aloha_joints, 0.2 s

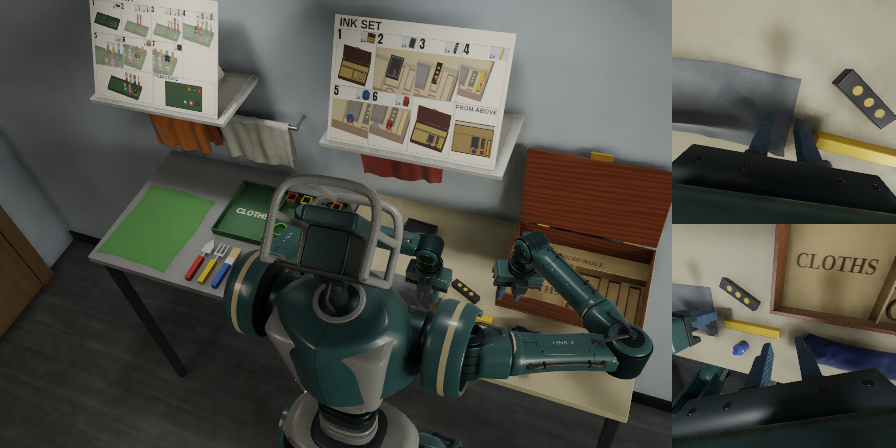R joints 63 67 -72 119 85 -79 30, 384 -246 112, 0 21 -98, 34 -92 -20, 31. L joints 69 6 -95 90 69 -87 86, 378 -39 22, 0 6 -100, 0 -100 -6, 29. Torso joints 429. Base. Camera -568 -419 1512, 56 36 -75, 39 -91 -15
[1.210, 0.107, -1.662, 1.573, 1.206, -1.514, 1.503, 0.26, 1.101, 1.172, -1.263, 2.072, 1.489, -1.380, 0.516, 0.28, 0.429, 0.000, 0.000, 0.000]

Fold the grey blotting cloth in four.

[1.202, 0.101, -1.677, 1.558, 1.198, -1.495, 1.500, 0.26, 1.100, 1.171, -1.264, 2.071, 1.489, -1.379, 0.515, 0.28, 0.430, 0.000, 0.000, 0.000]
